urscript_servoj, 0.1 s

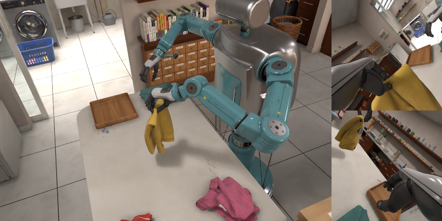R joints 70 87 -69 136 50 -40 43, 461 -274 182, 27 12 -96, 88 37 29, 39, tips 15 20 124, 21 74 125, 4 74 125. L joints 82 50 -58 115 68 -57 21, 548 122 283, 27 -24 -93, -70 62 -36, 2, tips 12 -40 123, 18 -58 126, 4 -56 125. Torso joints 273. Base. Camera 758 908 899, -24 -76 -61, -93 35 -7
servoj([1.2280, 1.5117, -1.1982, 2.3694, 0.8789, -0.7000, 0.7479]) # right
rq_move(151) # right
set_thumb([0.015, 0.020, 0.124]) # right
set_index([0.021, 0.074, 0.125]) # right
set_middle([0.004, 0.074, 0.125]) # right
servoj([1.4323, 0.8743, -1.0054, 2.0010, 1.1923, -0.9979, 0.3746]) # left
rq_move(250) # left
set_thumb([0.012, -0.040, 0.123]) # left
set_index([0.018, -0.058, 0.126]) # left
set_middle([0.004, -0.056, 0.125]) # left
set_torso([0.273])
set_base([0.000, 0.000, 0.0000])

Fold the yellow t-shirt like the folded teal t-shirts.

servoj([1.2279, 1.5120, -1.1983, 2.3692, 0.8791, -0.6992, 0.7477]) # right
set_index([0.021, 0.073, 0.125]) # right
servoj([1.4231, 0.8284, -1.0172, 2.0244, 1.0032, -1.0328, 0.5621]) # left
rq_move(255) # left
set_thumb([0.018, -0.066, 0.111]) # left
set_index([0.020, -0.036, 0.117]) # left
set_middle([0.005, -0.049, 0.120]) # left
